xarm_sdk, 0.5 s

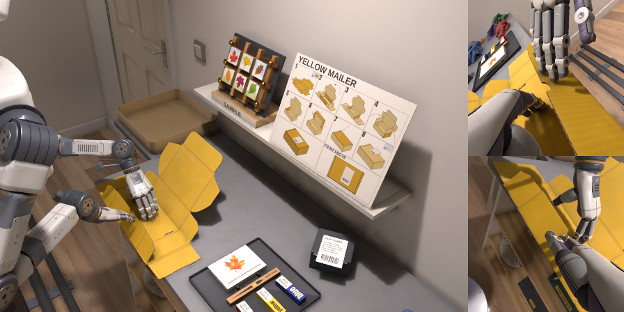R 221 -60 870, -13 -5 -99, 90 41 -14, 29, tips 56 104 74, 26 144 97, 6 151 104, -18 146 96, -40 123 85. L 385 24 835, 1 -2 -100, 9 100 -2, 96, tips 16 10 123, 21 -105 124, 3 -109 125, -13 -107 121, -28 -105 102. Base. Camera -53 -1118 1899, 49 65 -58, 79 -61 -1
right.set_servo_cartesian([221.3, -60.3, 869.8, -172.0, -0.4, 114.6])
right.set_gripper_position(253)
right.move_thumb(55.7, 103.9, 74.3)
right.move_index(26.4, 143.6, 96.7)
right.move_middle(5.9, 151.4, 104.2)
right.move_ring(-17.7, 146.3, 95.6)
right.move_little(-39.9, 123.0, 84.8)
left.set_servo_cartesian([385.3, 23.9, 835.1, -178.7, 0.9, 175.0])
left.set_gripper_position(850)
left.move_thumb(15.7, 10.1, 122.8)
left.move_index(20.9, -105.3, 124.0)
left.move_middle(3.0, -109.0, 125.1)
left.move_ring(-12.8, -107.1, 121.5)
left.move_little(-28.2, -104.6, 102.1)
base.move(0.0, 0.0, 0.0)

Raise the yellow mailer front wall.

right.set_servo_cartesian([161.9, -71.9, 870.1, -171.3, -0.1, 114.5])
right.set_gripper_position(267)
right.move_thumb(55.5, 103.9, 74.5)
right.move_index(26.3, 143.7, 96.6)
right.move_middle(3.4, 154.2, 101.1)
right.move_ring(-18.1, 146.1, 96.6)
right.move_little(-40.1, 123.3, 84.4)
left.set_servo_cartesian([381.9, 26.0, 826.3, -179.8, 0.1, 174.3])
left.set_gripper_position(772)
left.move_thumb(16.2, 7.5, 122.9)
left.move_index(21.5, -105.4, 124.8)
left.move_middle(7.9, -101.8, 126.2)
left.move_ring(-12.5, -107.8, 120.9)
left.move_little(-28.3, -104.5, 101.6)
